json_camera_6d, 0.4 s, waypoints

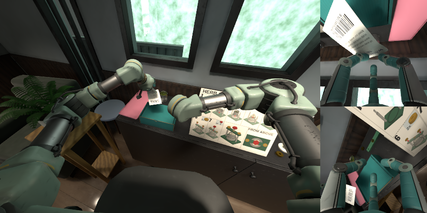R 126 10 597, 22 2 97, -20 98 3, 39, tips 0 -28 146, 24 14 146, -24 14 147. L -48 -115 685, 30 17 94, -95 19 27, 26, tips 0 21 147, 18 -10 147, -18 -10 146. Base. Head 6 43. Camera 607, 0 -73 -69
{"right": {"position": [0.126, 0.010, 0.597], "rotation": [0.953, 0.205, -0.223, -0.204, 0.979, 0.030], "gripper": 0.039, "thumb": [0.000, -0.028, 0.146], "index": [0.024, 0.014, 0.146], "middle": [-0.024, 0.014, 0.147]}, "left": {"position": [-0.048, -0.115, 0.685], "rotation": [0.134, 0.967, -0.216, -0.945, 0.191, 0.266], "gripper": 0.026, "thumb": [0.000, 0.021, 0.147], "index": [0.018, -0.010, 0.147], "middle": [-0.018, -0.010, 0.146]}, "base": [0.000, 0.000, 0.000], "head": [0.104, 0.751]}

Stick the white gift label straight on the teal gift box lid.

{"right": {"position": [0.125, 0.011, 0.597], "rotation": [0.953, 0.205, -0.223, -0.203, 0.979, 0.030], "gripper": 0.040, "thumb": [0.000, -0.028, 0.146], "index": [0.024, 0.014, 0.146], "middle": [-0.024, 0.014, 0.146]}, "left": {"position": [-0.048, -0.114, 0.685], "rotation": [0.133, 0.967, -0.217, -0.945, 0.190, 0.266], "gripper": 0.026, "thumb": [0.000, 0.021, 0.147], "index": [0.018, -0.010, 0.147], "middle": [-0.018, -0.010, 0.146]}, "base": [0.000, 0.000, 0.000], "head": [0.104, 0.751]}
